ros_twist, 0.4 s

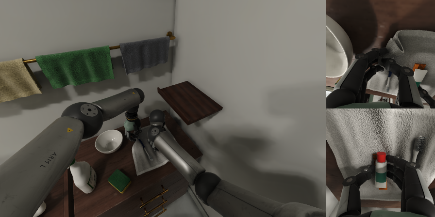R 580 -48 23, 3 -1 -100, -42 91 -2, 22, tips 0 -20 144, 23 19 146, 0 20 146, -23 20 146. L 640 100 38, -10 10 -99, 35 -93 -13, 2, tips 0 10 144, 23 6 143, 0 -10 148, -23 2 144. Base. Head -8 42. Camera 139 -12 706, 73 -10 -67, -14 -99 0

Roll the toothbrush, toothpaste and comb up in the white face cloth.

right_twist: {linear: {x: -0.006, y: 0.017, z: -0.001}, angular: {x: 0.00, y: 0.00, z: 0.00}}
right_gripper: {position: 0.019}
right_thumb: {thumb_x: 0.000, thumb_y: 0.000, thumb_z: 0.000}
right_index: {index_x: 0.000, index_y: 0.000, index_z: 0.000}
right_middle: {middle_x: 0.000, middle_y: 0.000, middle_z: 0.000}
right_ring: {ring_x: 0.000, ring_y: 0.000, ring_z: 0.000}
left_twist: {linear: {x: 0.000, y: 0.000, z: 0.000}, angular: {x: 0.00, y: 0.00, z: 0.00}}
left_gripper: {position: 0.000}
left_thumb: {thumb_x: 0.000, thumb_y: 0.000, thumb_z: 0.000}
left_index: {index_x: 0.000, index_y: 0.000, index_z: 0.000}
left_middle: {middle_x: 0.000, middle_y: 0.000, middle_z: 0.000}
left_ring: {ring_x: 0.000, ring_y: 0.000, ring_z: 0.000}
cmd_vel: {linear: {x: 0.000, y: 0.000}, angular: {z: 0.000}}
head: {pan: 0.00, tilt: 0.00}
